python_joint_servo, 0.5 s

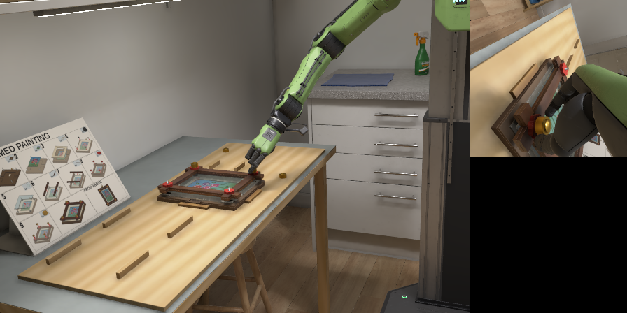R joints -26 51 76 -17 21, 326 -597 79, 3 -55 -83, 100 7 0, 15, tips 15 25 124, 15 68 125, 6 43 72, -10 41 64. Torso joints 887. Base. Camera 1850 87 648, -86 -42 -30, -42 91 -7
arm.servo_j([-0.450, 0.884, 1.319, -0.293, 0.373])
arm.gripper.move(0.015)
arm.move_thumb(0.015, 0.025, 0.124)
arm.move_index(0.015, 0.068, 0.125)
arm.move_middle(0.006, 0.043, 0.072)
arm.move_ring(-0.010, 0.041, 0.064)
torso.move(0.887)
base.move(0.000, 0.000, 0.000)

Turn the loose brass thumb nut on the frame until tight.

arm.servo_j([-0.475, 0.877, 1.141, 0.192, -0.003])
arm.move_thumb(0.015, 0.026, 0.124)
arm.move_middle(0.006, 0.044, 0.074)
arm.move_ring(-0.010, 0.041, 0.066)
